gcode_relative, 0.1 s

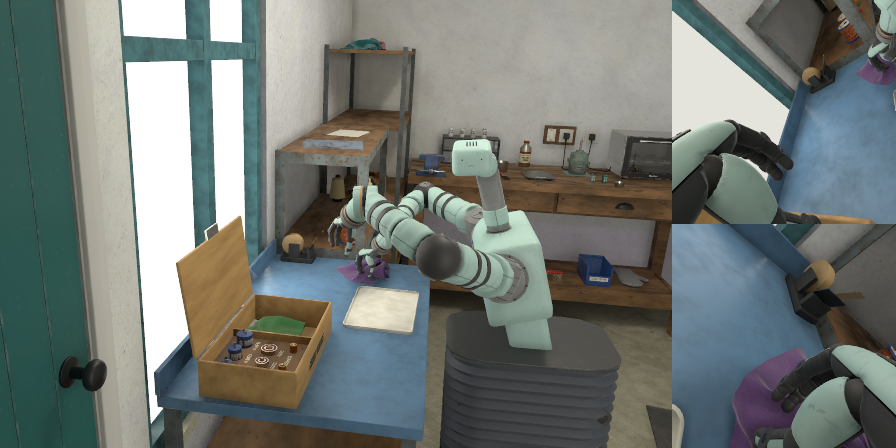R 491 -275 35, 2 -9 -100, 77 -63 7, 25, tips 13 21 104, 18 58 105, 3 58 105. L 513 140 262, 12 -14 -98, -63 75 -18, 43, tips 13 -12 104, 18 -67 105, 4 -67 105. Base. Camera 291 1589 758, 16 -95 -28, -98 -17 3

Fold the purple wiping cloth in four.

T1 G91 G1 X2.7 Y-3.3 Z2.9 A0.2 B0.2 C0.5 S34.4
T1 M100 (thumb) 0.1 -2.7 -0.1
T1 M100 (index) 0.0 3.2 0.0
T1 M100 (middle) 0.0 3.3 0.0
T2 G91 G1 X0.0 Y0.0 Z0.0 A0.0 B0.0 C0.0 S43.4
